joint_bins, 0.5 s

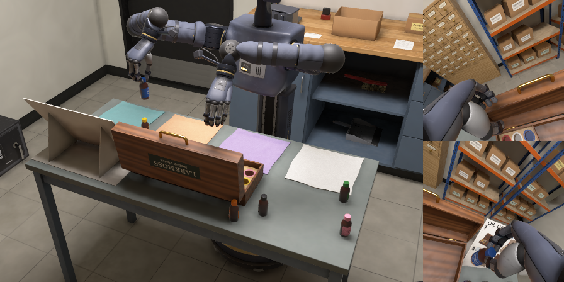R joints 106 48 -76 106 -106 98 -116, 545 -212 1165, 0 0 -100, 99 -17 0, 12, tips 16 32 124, 24 59 125, 5 58 125, -10 43 56, -22 42 51. L joints 119 34 -101 99 78 -82 89, 587 122 1131, 4 -12 -99, -94 -35 0, 36, tips 15 -22 125, 21 -73 125, 4 -73 125, -13 -73 122, -28 -74 110. Torso joints 670. Base. Camera 1613 859 1885, -67 -49 -56, -58 82 -1

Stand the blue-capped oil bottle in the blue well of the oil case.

123 116 126 136 125 125 141 0 128 128 128 128 128 128 128 128 128 128 128 128 128 128 128 143 175 127 181 132 96 151 97 128 128 128 128 128 128 128 128 128 128 128 128 128 128 128 128 128 128 128
